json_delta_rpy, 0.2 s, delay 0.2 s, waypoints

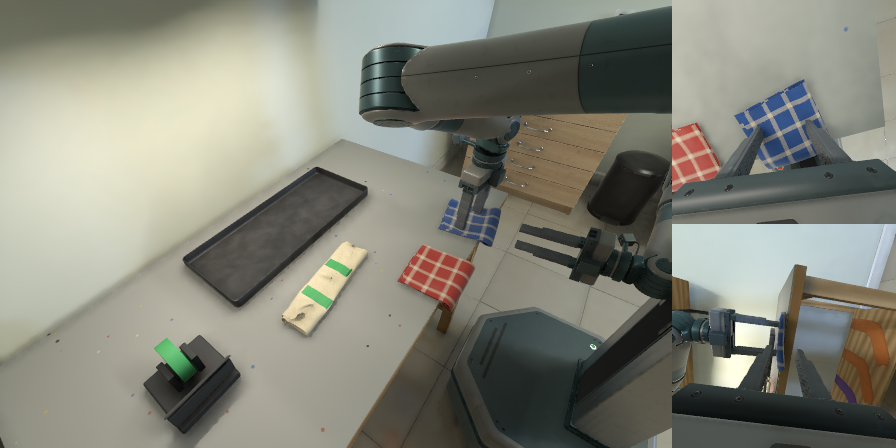R 256 16 786, 99 0 -10, -10 0 -99, 43. L 392 24 797, 0 0 -100, -15 -99 0, 79. Base. Camera 259 740 1378, 47 -57 -67, -79 -61 -5

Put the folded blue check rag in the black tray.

{"right": {"position": {"x": 37.7, "y": -4.2, "z": -1.4}, "rotation": {"roll": -0.1, "pitch": -1.1, "yaw": 6.3}, "grip": 0.30}, "left": {"position": {"x": -0.1, "y": -0.9, "z": -0.5}, "rotation": {"roll": -0.4, "pitch": 0.1, "yaw": 0.1}}, "base": {"forward": 0.1, "left": -0.5, "turn_left": 0.0}}
